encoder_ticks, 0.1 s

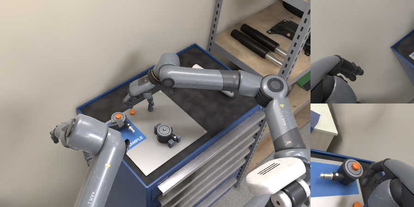R joints 95 59 -81 86 110 -54 -8, 677 -93 79, -1 0 -100, 61 79 0, 41, tips 17 4 125, 27 78 113, 6 44 74, -13 41 66. L joints 85 86 -39 116 92 -96 51, 523 243 286, 0 0 -100, -100 0 0, 96, tips 17 13 122, 29 -106 123, 6 -107 125, -18 -107 121. Torso joints 599. Base. Camera -6 448 1100, 48 -44 -76, -64 -76 4
3128,2714,1129,3021,3299,1437,1959,41,17,4,125,27,78,113,6,44,74,-13,41,66,3013,3031,1605,3364,3091,958,2630,96,17,13,122,29,-106,123,6,-107,125,-18,-107,121,599,0,0,2048

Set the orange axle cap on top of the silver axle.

3130,2656,1077,2954,3244,1490,2046,38,17,5,120,26,74,108,6,43,75,-13,40,66,3011,3033,1605,3365,3092,960,2631,96,17,13,122,29,-106,123,6,-107,125,-18,-107,121,600,0,0,2048
